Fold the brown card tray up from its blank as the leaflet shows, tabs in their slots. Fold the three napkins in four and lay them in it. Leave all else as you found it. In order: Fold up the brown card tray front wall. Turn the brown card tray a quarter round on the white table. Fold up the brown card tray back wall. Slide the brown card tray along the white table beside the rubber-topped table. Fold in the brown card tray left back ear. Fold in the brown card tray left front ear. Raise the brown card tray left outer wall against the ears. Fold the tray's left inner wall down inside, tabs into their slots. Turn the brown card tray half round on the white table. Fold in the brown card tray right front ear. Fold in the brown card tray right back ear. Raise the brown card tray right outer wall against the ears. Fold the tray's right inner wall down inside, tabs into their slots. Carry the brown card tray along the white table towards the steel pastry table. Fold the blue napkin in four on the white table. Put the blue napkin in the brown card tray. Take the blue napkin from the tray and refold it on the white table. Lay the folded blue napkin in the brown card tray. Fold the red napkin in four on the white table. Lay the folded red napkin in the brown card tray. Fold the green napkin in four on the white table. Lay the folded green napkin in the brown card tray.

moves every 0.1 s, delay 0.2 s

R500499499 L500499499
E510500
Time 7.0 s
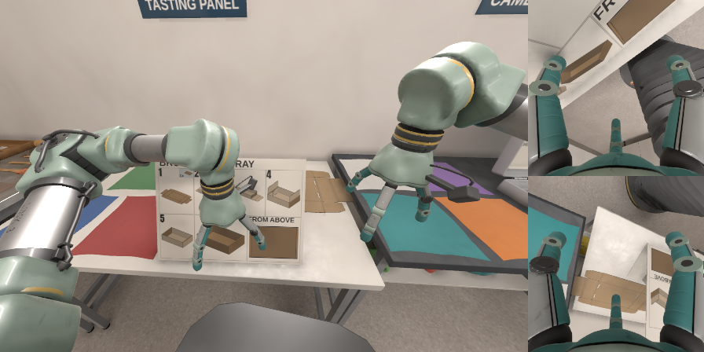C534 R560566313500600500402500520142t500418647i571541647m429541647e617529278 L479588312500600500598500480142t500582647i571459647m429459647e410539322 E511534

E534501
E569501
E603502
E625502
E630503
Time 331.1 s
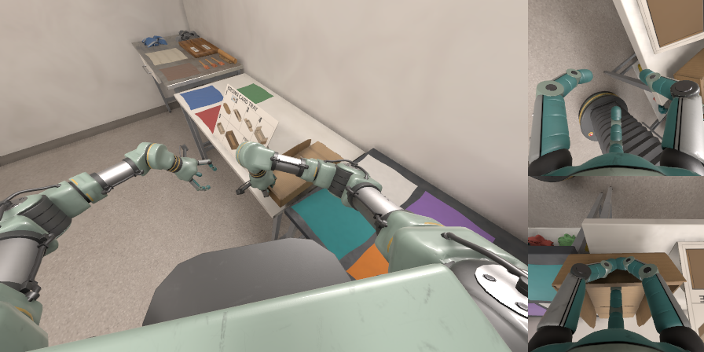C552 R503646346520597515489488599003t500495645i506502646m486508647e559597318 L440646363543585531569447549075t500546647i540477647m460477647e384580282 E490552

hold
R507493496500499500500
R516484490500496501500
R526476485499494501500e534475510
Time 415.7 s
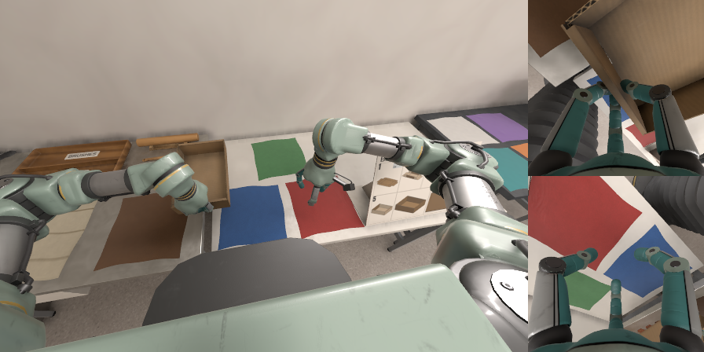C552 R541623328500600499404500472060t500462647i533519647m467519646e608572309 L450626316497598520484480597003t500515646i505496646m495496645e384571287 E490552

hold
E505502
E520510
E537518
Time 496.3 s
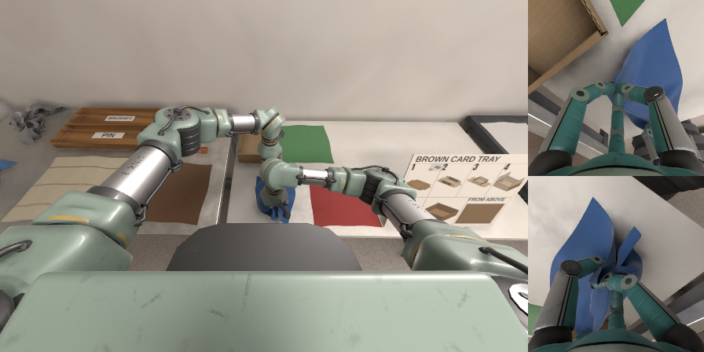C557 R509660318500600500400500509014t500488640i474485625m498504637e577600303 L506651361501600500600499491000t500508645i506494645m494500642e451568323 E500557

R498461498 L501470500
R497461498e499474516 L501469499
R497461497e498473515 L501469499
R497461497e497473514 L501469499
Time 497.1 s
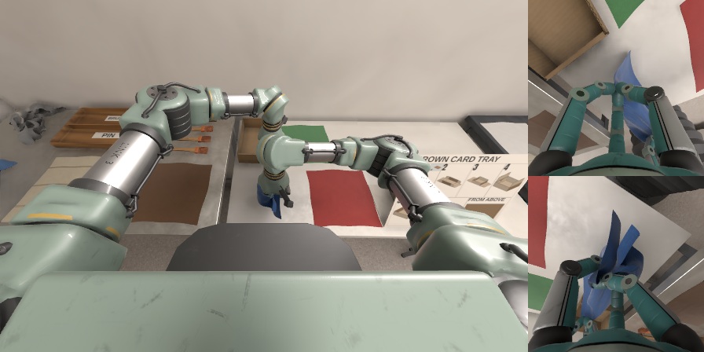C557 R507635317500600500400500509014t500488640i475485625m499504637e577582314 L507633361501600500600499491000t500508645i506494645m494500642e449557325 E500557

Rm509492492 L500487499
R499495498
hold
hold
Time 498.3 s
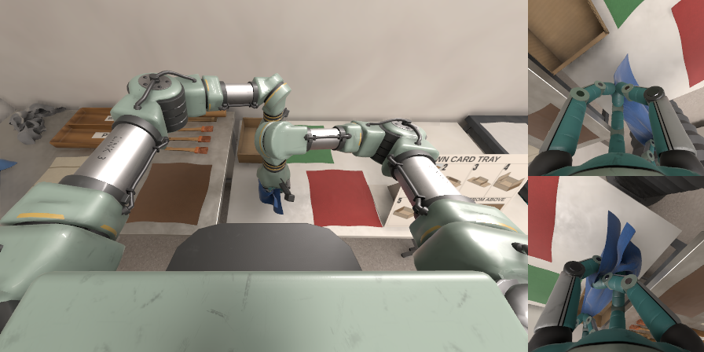C557 R507627317500600500400500509013t500490641i475485625m501505638e576573318 L508627361501600500600499491000t500508645i506494645m494500642e448551325 E500557

hold
Rt500513493m513486488
Rm510487490
Rm507488492
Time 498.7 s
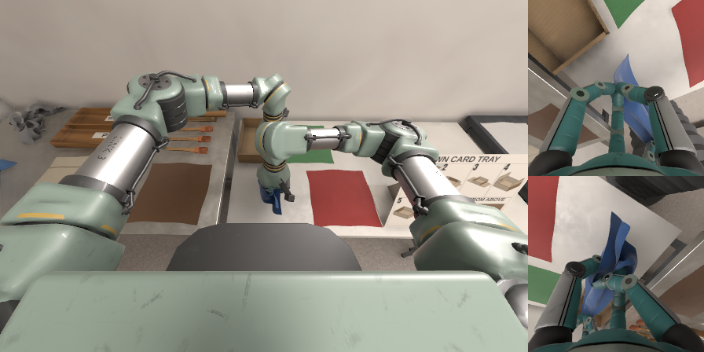C557 R507627317500600500400500509014t500491641i475485625m505504635e576573318 L508627361500600500600500491000t500508645i506494645m494500642e448551325 E500557

Rm505490494
hold
Rm503490495
hold
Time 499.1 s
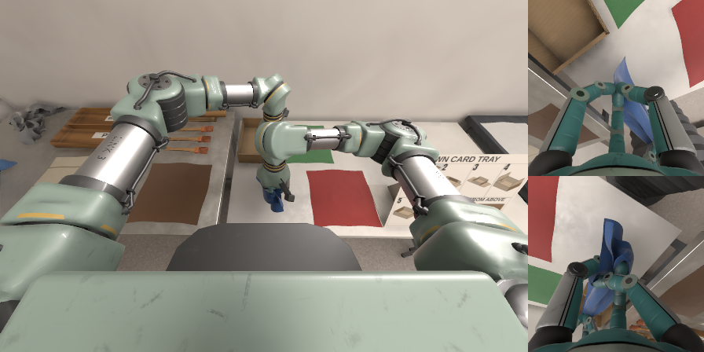C557 R507627317500600500400500509014t500492641i475486626m509503633e576573318 L508627361500600500600500491000t500508645i506494645m494500642e448551325 E500557

hold
hold
hold
Rt500511492
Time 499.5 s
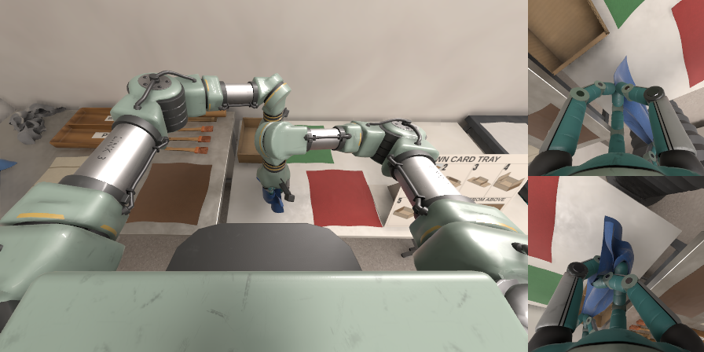C557 R507627317500600500400500509014t500492641i475486626m509503633e576573318 L508627361500600500600500491000t500508645i506494645m494500642e448551325 E500557

hold
hold
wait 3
Rt500513492m505489494
hold
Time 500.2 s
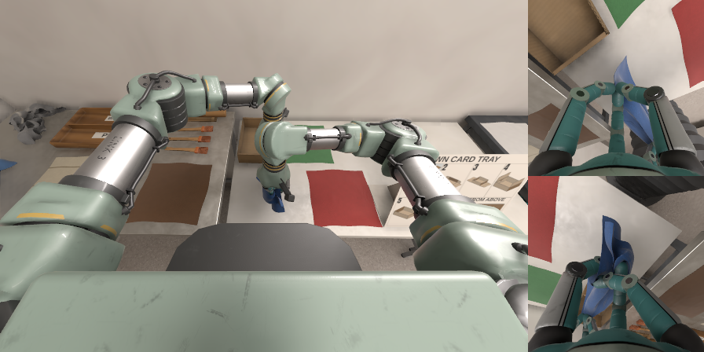C557 R507627317500600500400500509014t500492641i475486626m509503633e576573318 L508627361500600500600500491000t500508645i506494645m494500642e448551325 E500557

R497499498m505489493 L497499499
R486500498 L486500498501500501500
R473501498t500514491m505489493 L472502498
R461503497e463508505 L461503497502500500500
R456503497 L456504497502500500500
R455504496 L455504497
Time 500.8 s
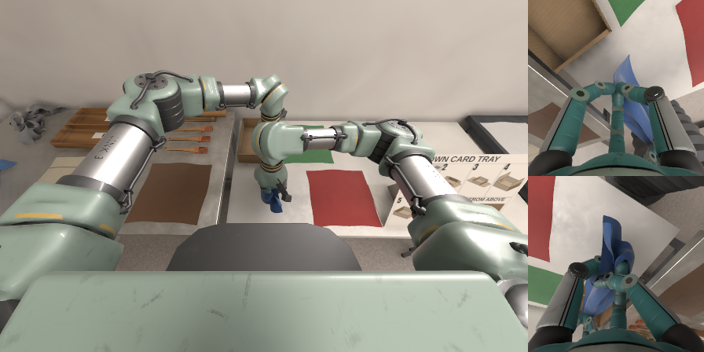C557 R504627317500600500400500509014t500493641i476486626m511502633e572573319 L504627361500600501600500491000t500508645i506494645m494500642e445551326 E500557

R456503497 L456504497502501500500
R460505496 L460505497502501500500
R464506496500500501500e466510497 L464506496502501501500
R472510495500500503500m503490495e477517494 L472510496502500502500
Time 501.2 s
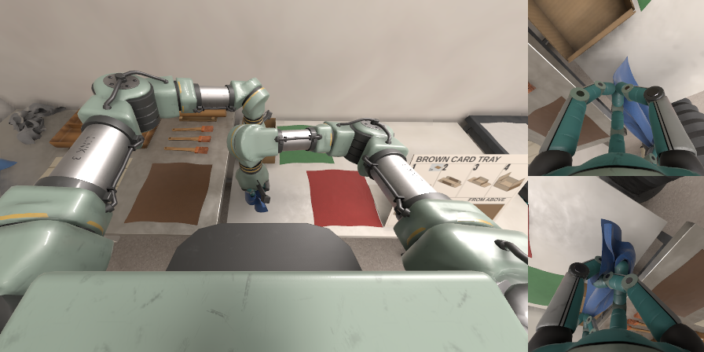C557 R490629317501600500400501509015t500494641i476486626m512502632e560574320 L491629361500600503600500491000t500508645i506494645m494500642e432551325 E500557

R480512495500499504500e488523491 L480513495503500504500
R490516495500499505500 L490516495504500505500e499512499
R498517495501499506500t500514491m504489494 L497518495504500506500
R505519496501500507500 L505519496503500507500
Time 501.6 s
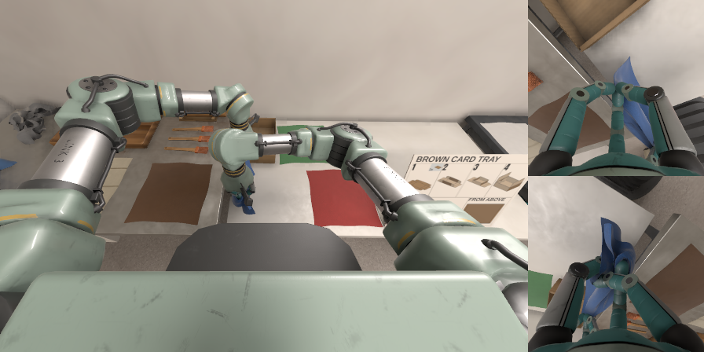C557 R480632316499600499400499509014t500494641i476486626m512502633e551578319 L481632360499600505600502491000t500508645i506494645m494500642e423552323 E500557

R510520496501500508500 L510520497502500508500
R515520497500500508500 L515519498502500508500
R518520498500500509500 L517519499502501508500
R519520498500500509500 L519520498503501508500
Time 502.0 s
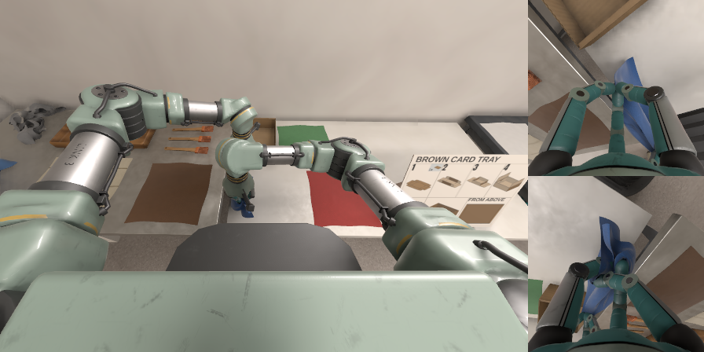C557 R480638315492600500401492509014t500495642i476486627m513502632e554587315 L480638359492599509599509491000t500508645i506494645m494500642e427555323 E500557

R519520498500500509500 L519520499503501509500
R520520498500500508500 L519519499503500509500
R520519498501500508500m503489494 L519518499502500508500
R521518498501500508500 L520517499501500507500
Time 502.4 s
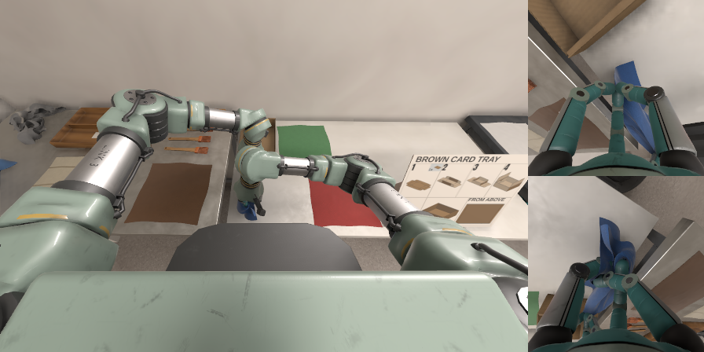C557 R485645315482598500402482509014t500495641i476486627m513502632e564596309 L485645358482598511598519491000t500508645i506494645m494500642e437559324 E500557

R521516498501499507500e530521475 L520516499501500507500
R521515498500499507500 L521514499501500506500
R522514498500500506500i497499497 L521514499501501506500
R522514498500500506500 L521513499500501506500
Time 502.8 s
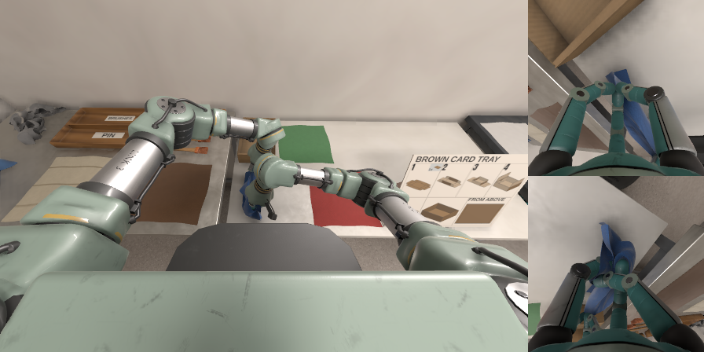C557 R490651315475597500404475509015t500495641i476486627m514501632e575604302 L491651359475596512596527491000t500508645i506494645m494500642e450563324 E500557

R522513498500500506500t500514490 L521513499500500506500
R521513498500500506500 L521512499500500506500
R521512498501500506500 L520511499501500505500
R520511498501500505500 L519510499501500504500
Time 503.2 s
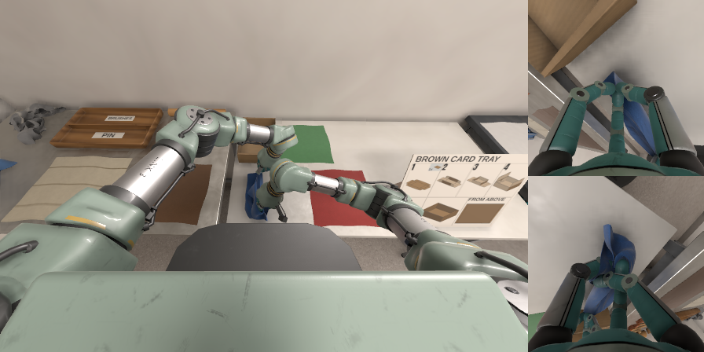C557 R498656315467594500406467509015t500495641i476486627m514501632e584608294 L498657359467593513593534491000t500508645i506494645m494500642e463568321 E500557

R518509498 L517508499501500503500
R517507498500499502500 L516507499500500502500
R516506498 L516505500501501502500
R516506498500500502500 L518504501e533522476
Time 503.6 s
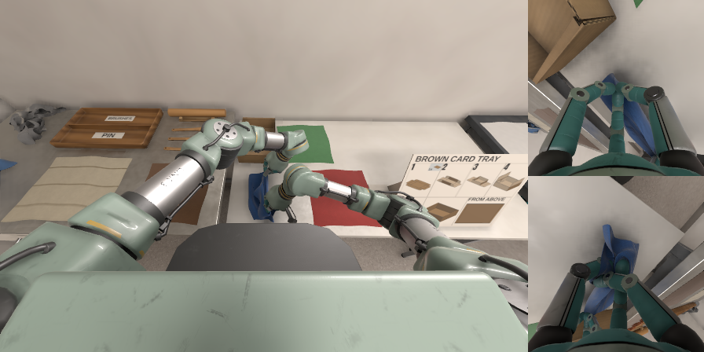C557 R504660315461592501408461509014t500496641i476486627m514502632e591610287 L505661358462592513592539492000t500508645i506494645m494500642e475573317 E500557

R515505498 L515503499501501501500e531526475
R511503498 L508503497500500501500e522522480
hold
Rt500513491
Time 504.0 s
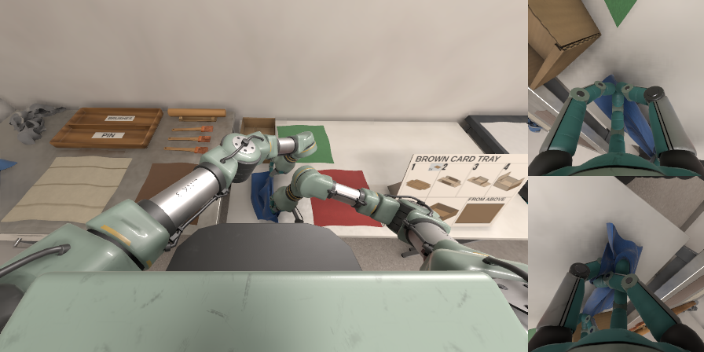C557 R509662315460591501409460509014t500496641i476486627m514502632e596609284 L511662359461591514591541491000t500508645i506494645m494500642e485578310 E500557

R499500498
hold
hold
hold
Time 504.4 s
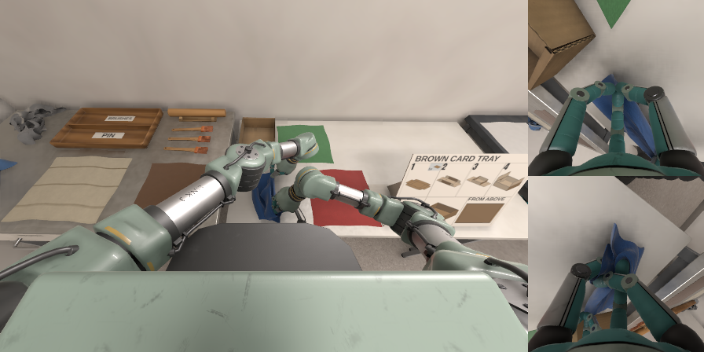C557 R511663315459591501409459509015t500496641i476485627m514501631e597609283 L512663359459590513590542492000t500508645i506494645m494500642e487581308 E500557

R500499498500499499500t500511493i502502501m502495498
R499498498t500500499i519512513m489503507
R499498498500499498500t500483504i538523519m472513513
R498498498500500497500t500474506i541525518m466515514
Rt500476503i540524514m467513509
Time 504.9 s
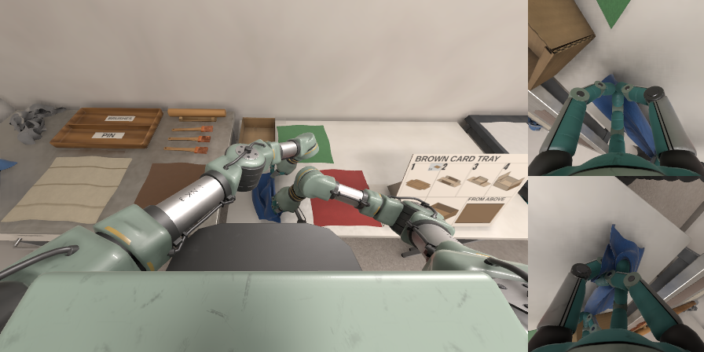C557 R511663315460592500409460509010t500494642i482489630m511505634e597609283 L512663359459590513590542492000t500508645i506494645m494500642e487581308 E500557

R499498499500500497500t500465505i498499502m503488499
R499497499t500471504i470483485m527478485
R499497499500500497500t500493502i457475470m540473472
Rt500503500i469483474m529483476
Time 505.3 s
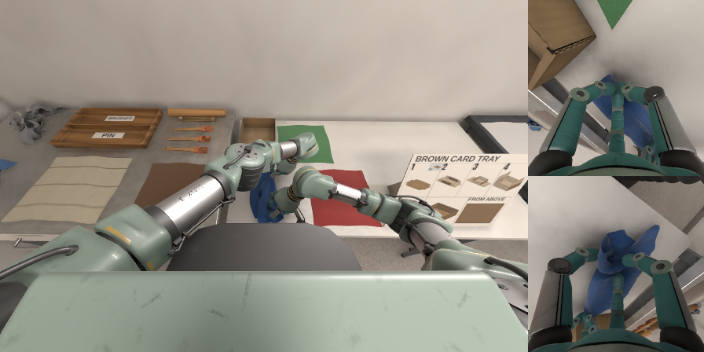C557 R511663314462593500408462509037t500465648i517510646m481515646e596609284 L512663359460590513590542492000t500508645i506494645m494500642e487581308 E500557

R500500499500500497500t500506499i470490476m530490478
R499499500500500498500t500501499i484501491m517501491
R498498499500499497500t500496498i515519505m491518504
R498498499t500493497i536531506m471530505
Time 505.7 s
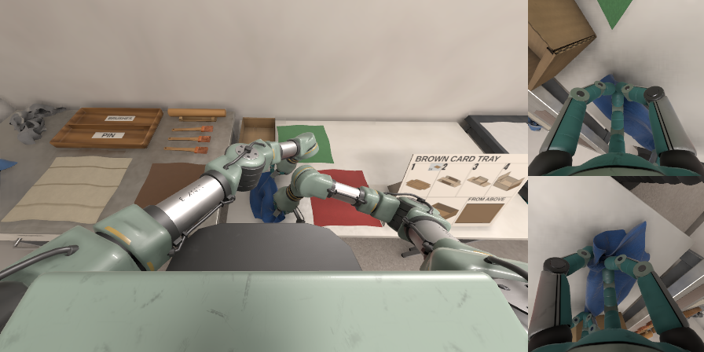C557 R511662314465594500407465509027t500459650i503489640m490492641e595608286 L512663359460590513590542492000t500508645i506494645m494500642e487581308 E500557

R499497499501500497500i536531505m466529504
Ri529521502m474518502
R499497499500500498500i513510500m489508500
R499498499500500498500t500499500m497502500
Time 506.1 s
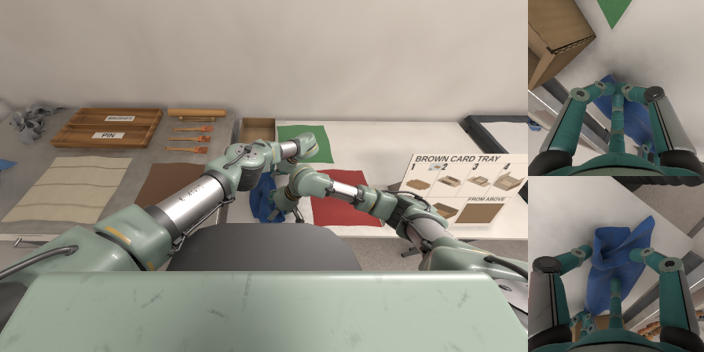C557 R511662314468595500406468508068t500453647i533518647m464520647e594608287 L512663359460590513591542492000t500508645i506494645m494500642e487581308 E500557

R498498499500500497500
R499498499500500497500
hold
R499498499500500498500
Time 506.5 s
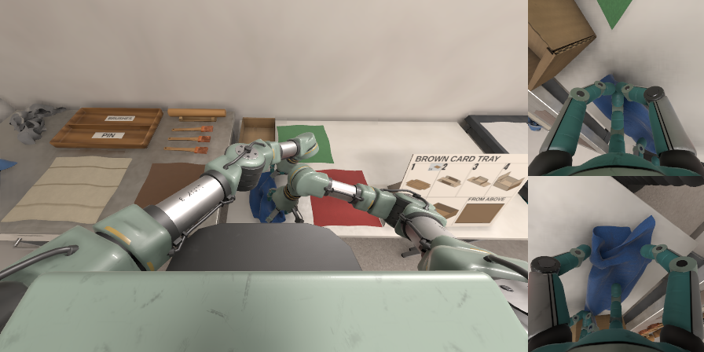C557 R511662314470595500405470508080t500452647i541524647m458524647e594607288 L512663359460590513590542492000t500508645i506494645m494500642e487581308 E500557

R499498499500500498500
R499498499500500497500
R499497499500500497500
R499498499500500497500
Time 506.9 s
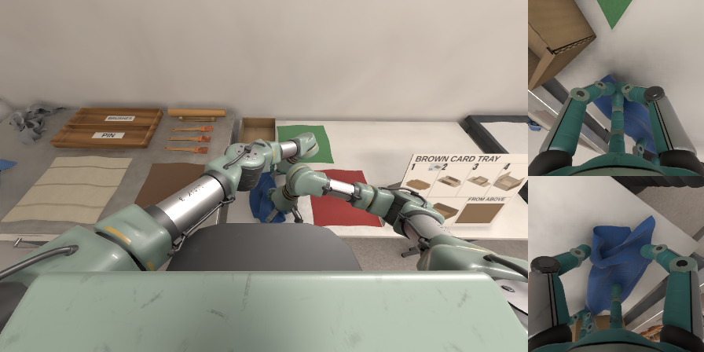C557 R511662314472596500404472508080t500452647i541524647m458524647e593607290 L512663359460590513591542492000t500508645i506494645m494500642e487581308 E500557

hold
R499498499
R499498499500500499500
hold
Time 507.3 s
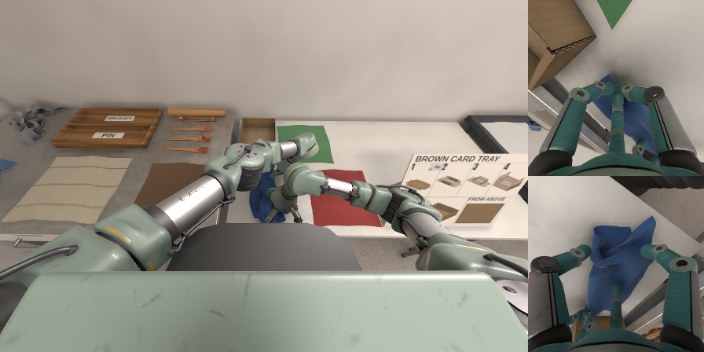C557 R511661314475597500403475508080t500452647i541524647m458524647e591606291 L512663359460590513591542492000t500508645i506494645m494500642e487581308 E500557

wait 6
R498499499
hold
hold
hold
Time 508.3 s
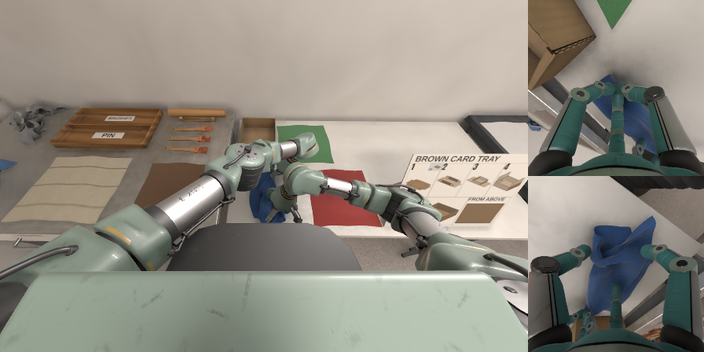C557 R511661314476597500403476508080t500452647i541524647m458524647e591606291 L512663359460590513591542492000t500508645i506494645m494500642e487581308 E500557

hold
R500488498500500499500
R500478498500500497500
R500469499501500496500e497483518
R500468500501500495500e495481520
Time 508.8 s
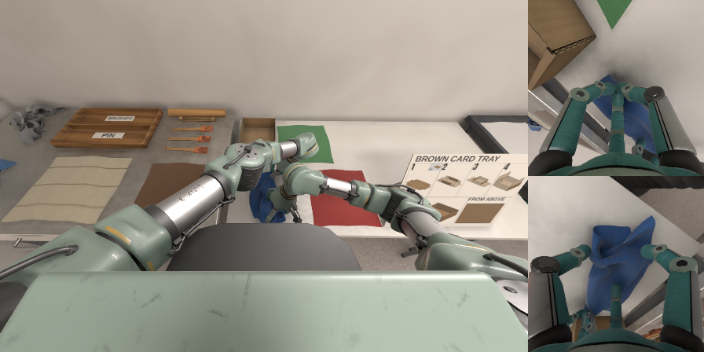C557 R511661314476597500403476508080t500452647i541524647m458524647e591606292 L512663359460590513591542492000t500508645i506494645m494500642e487581308 E500557

R500468499500500495500e495480520
R500467499500501495500
R500467499500501495500
R500469499500500495500
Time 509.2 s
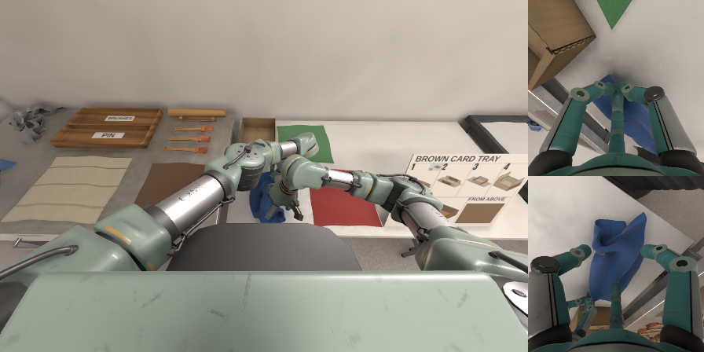C557 R511651314480598501402480508080t500452647i541524647m458524647e590600298 L512663359460590513591542492000t500508645i506494645m494500642e487581308 E500557

R500478499
R500487499
hold
hold
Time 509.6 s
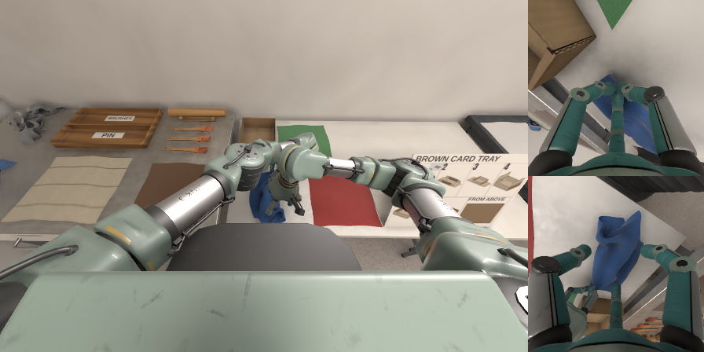C557 R512641314486599501401486509080t500452647i541524647m458524647e589591305 L512663359460590513590542492000t500508645i506494645m494500642e487581308 E500557

hold
hold
R498500498500498500500t500505500i496497500m507496500 L498498498500500496500
R498501497501495500500m509495500 L497497498500500491500
R497502495501493500500t500505500i496497500m504497500 L495497498500500487500
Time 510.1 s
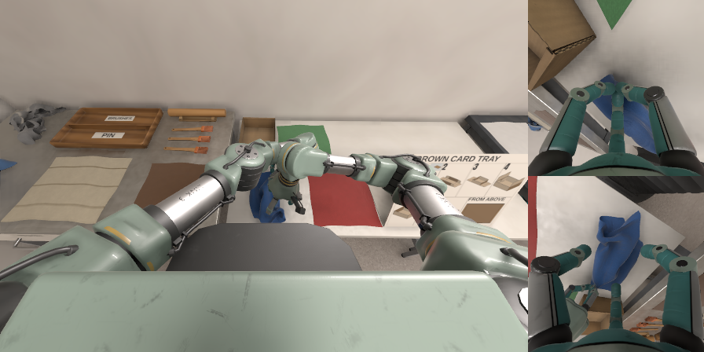C557 R512640314486599500401486508080t500452647i541524647m458524647e588590305 L512663359460590513590542492000t500508645i506494645m494500642e487581308 E500557

R497502495501492500500t500505500i495498500m504497500 L495497497500500486500
R497502495501492500500t500505500i495498500 L496497497500500486500
R498502495501491500500t500504499i495498499m505497499 L497496498500500486500
R499502495502491500500t500513497i484491495m517491495 L497496498500500485500
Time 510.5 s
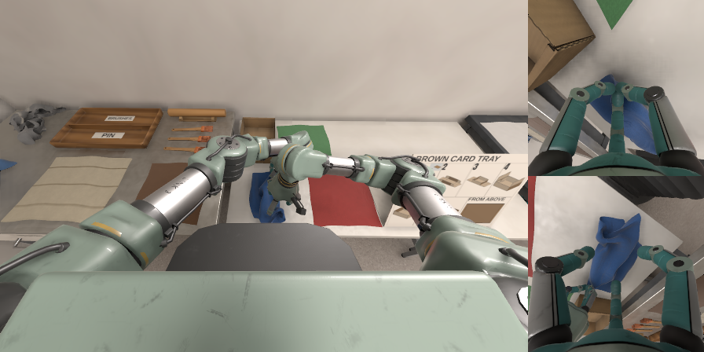C557 R511641313486599500401486502067t500458647i537521647m465520647e588591305 L511663358470594513595531491000t500508645i506494645m494500642e475580314 E500557

R499502495502492500500t500501500i499499500m501500500 L497497498500500485500
R498502495502492500500m496502501 L497498498500500485500
R497502495501491499500t500499501i502501502m496502502 L497497498501500486500
R496502494501487498500t500505499i493496499m507496499e494506499 L496497499501500486500
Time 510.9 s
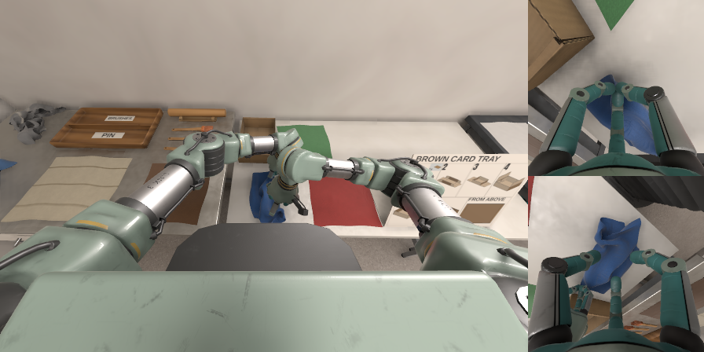C557 R511642312486599500401486492045t500468645i526515644m475514644e588592304 L511662358486598513598516491000t500508645i506494645m495500642e461581317 E500557

R496503494501483498500t500503500i498499500m502499500 L496497498501500486500
R495504493501480497500t500507498i491494497m509495497 L496498498500501486500
R496504493502479497500t500499501i502501501m497502501 L497498498500501487500
R495504492502478496500m497502501 L498498499500500490500
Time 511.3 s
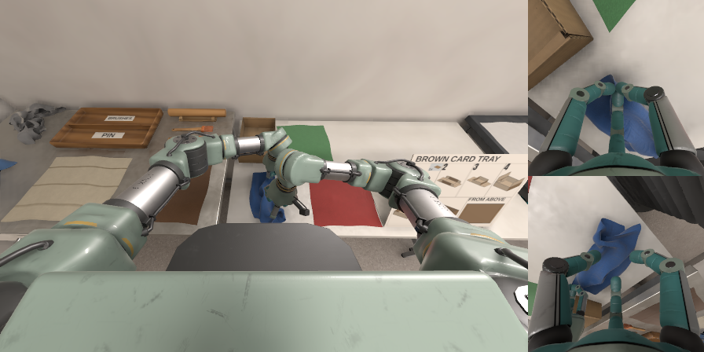C557 R511644311487599500403487479046t500468646i526515646m474515646e587594304 L511662358501599514600500492000t500508645i506494645m495500642e450584318 E500557

R495504493502479497500
R495504493501478497500
R496504493501479497500i501501500
R496504492501478497500
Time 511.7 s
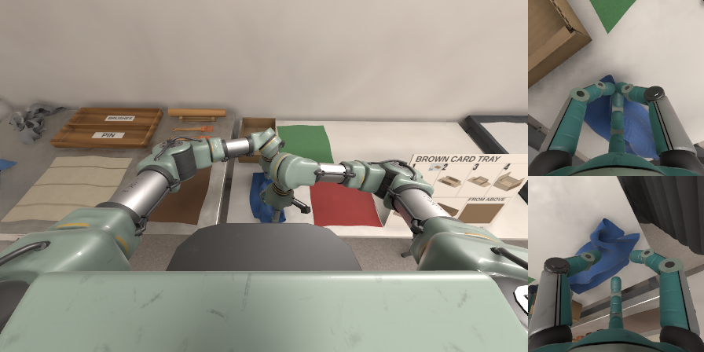C557 R509645309491600499411491456048t500467647i527516647m472516646e584595305 L511662358514598514599487491000t500508645i506494645m495500642e443586317 E500557

R496504492502479496500e489505501
R496504492502478496500
R495504492502478496500
R495505493502478497500
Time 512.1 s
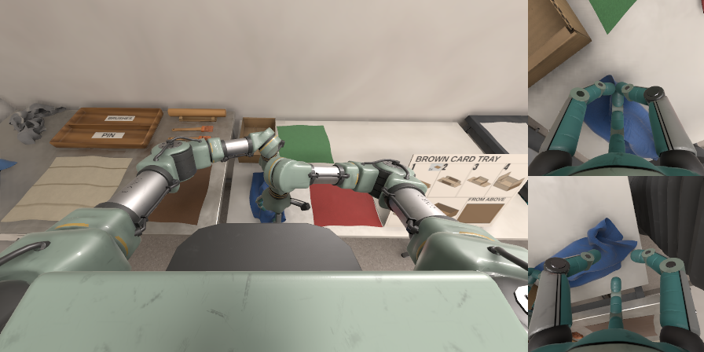C557 R508647307495600498424495435050t500467647i528516647m472517646e580595306 L511662358514598514599487491000t500508645i506494645m495500642e443587316 E500557

R495506493502479497500t500503500i498498500m502498500
R495508493501479498500t500507498i491495497m509495497
R495510493500479499500t500503500i498499500m502499500
R495512493500479500500t500509497i489494496m510494496e495515490
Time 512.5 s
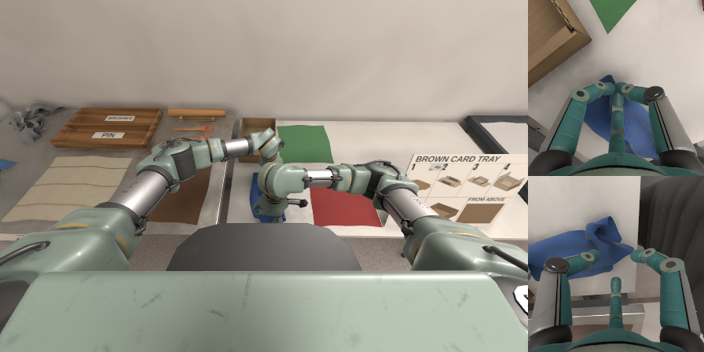C557 R507649305499600500443499418049t500467647i528516647m472516646e577597306 L511662358514598514599487491000t500508645i506494645m495500642e443587316 E500557

R494513493500479500500t500498501i503501501m497502501e495517489
R494513493501479500500i503502501e494517488
R494514493500478500500
R495514494500479500500m498501501
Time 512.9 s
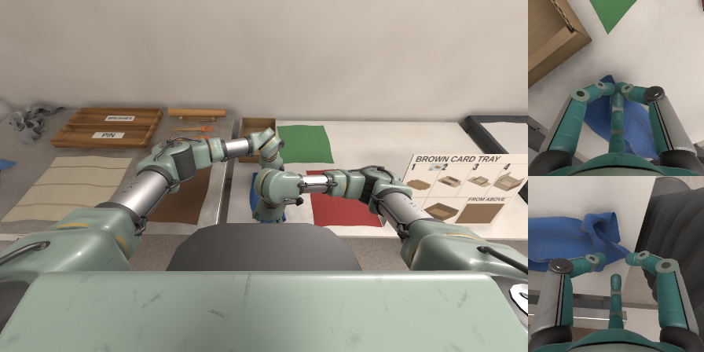C557 R505653303500600500464500407032t500475645i520512644m479512644e575601304 L511662358514598514599487491000t500508645i506494645m495500642e443586316 E500557

R496514495500480500500
R497514496501486500500
R498514497
R499514498
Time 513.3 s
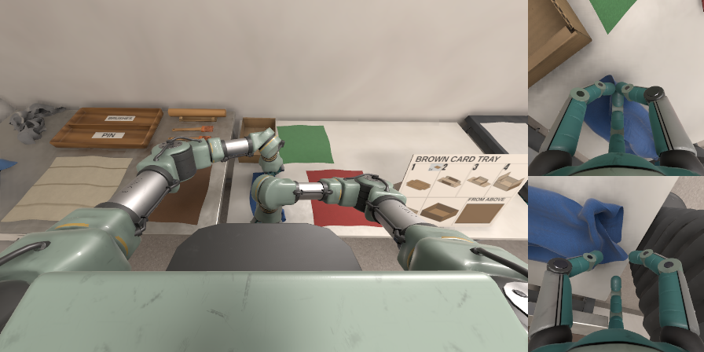C557 R504658301500600500487500401043t500470647i525515646m474515646e573606300 L511662358514598514599487491000t500508645i506494645m495500642e443587317 E500557

R499514498
R499509499500500500500
R500505499
hold
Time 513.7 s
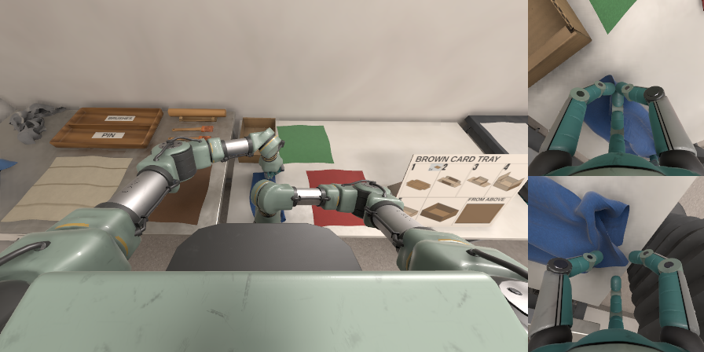C557 R503663301500600500494500400043t500470647i526515646m474515646e572609297 L511662358514598514599487491000t500508645i506494645m495500642e443587317 E500557

R500499499
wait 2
R500500499
R501502499
R501503498
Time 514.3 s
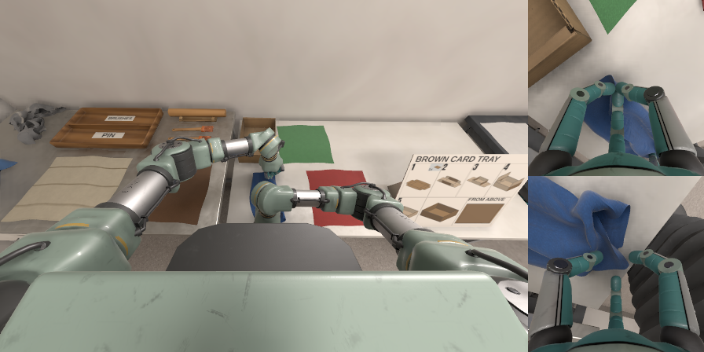C557 R503665301500600500494500400043t500470647i526515646m474515646e572610297 L511662358514598514599487491000t500508645i506494645m495500642e443587317 E500557

R501503498500499500500
R501502498
hold
hold
